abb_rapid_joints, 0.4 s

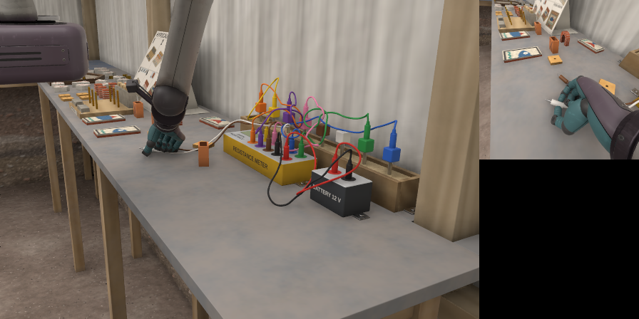R joints -6 79 18 109 -52 -34 21, 339 292 -4, -36 35 -87, 69 72 0, 2, tips 18 33 106, 18 58 107, 7 44 74, -10 40 66, -21 39 60. Torso joints 868. Base. Camera 28 -824 352, 43 85 -31, 89 -45 1
MoveAbsJ [-5.6,79.0,17.7,108.6,-52.1,-34.4,21.3], vmax, fine, tool0;
g_MoveTo 2.5;
Set_thumb [18.2,33.5,106.0];
Set_index [18.4,58.2,107.3];
Set_middle [6.6,43.7,73.9];
Set_ring [-9.5,40.4,66.3];
Set_little [-20.9,39.3,59.7];
Set_torso [867.8];
Set_base [0.0,0.0,0.0];

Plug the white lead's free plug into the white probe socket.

MoveAbsJ [-5.6,79.3,17.6,108.4,-52.2,-34.4,21.3], vmax, fine, tool0;
g_MoveTo 0.5;
Set_thumb [20.3,51.8,95.2];
Set_index [22.5,40.9,96.6];
Set_middle [6.6,43.7,70.9];
Set_ring [-9.5,40.4,63.3];
Set_little [-20.9,39.3,57.7];
Set_base [-0.1,0.1,0.0];
